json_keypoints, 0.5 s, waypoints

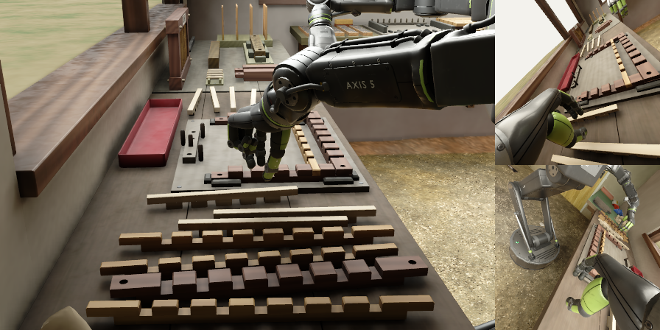R 441 -385 82, 0 0 -100, -35 94 0, 43, tips 15 18 124, 24 75 125, 7 76 125, -10 40 66, -21 39 59. L 436 264 76, 15 -17 -97, -68 70 -22, 23, tips 15 -28 124, 24 -65 125, 6 -66 125, -10 -40 66, -21 -39 60. Base. Camera 220 1016 378, 28 -89 -36, -95 -30 -1
{"right": {"points": [440.8, -384.3, 202.5, 451.4, -414.2, 82.6, 429.8, -355.5, 82.4], "thumb": [14.8, 18.0, 124.3], "index": [23.8, 75.4, 125.2], "middle": [6.5, 75.7, 125.1], "ring": [-9.8, 40.1, 65.9], "little": [-21.0, 38.8, 59.3]}, "left": {"points": [418.4, 285.0, 193.0, 421.4, 279.3, 71.2, 450.5, 249.5, 80.8], "thumb": [14.5, -27.7, 124.4], "index": [23.6, -65.2, 125.2], "middle": [5.9, -65.9, 125.3], "ring": [-9.6, -40.0, 65.8], "little": [-21.2, -38.9, 59.8]}, "base": [0.0, 0.0, 0.000]}

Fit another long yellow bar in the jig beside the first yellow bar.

{"right": {"points": [440.9, -383.9, 203.4, 451.6, -414.0, 83.5, 429.8, -355.0, 83.3], "thumb": [14.8, 17.6, 124.4], "middle": [6.5, 75.5, 125.1], "ring": [-9.8, 40.2, 65.8], "little": [-20.7, 38.8, 59.3]}, "left": {"points": [418.5, 380.6, 182.9, 421.8, 372.0, 61.4, 439.4, 334.4, 72.1], "thumb": [14.6, -27.5, 124.4], "index": [23.6, -65.2, 125.3], "middle": [5.9, -65.9, 125.2], "ring": [-9.7, -39.9, 65.8], "little": [-21.0, -38.9, 59.8]}, "base": [0.1, 0.0, 0.000]}
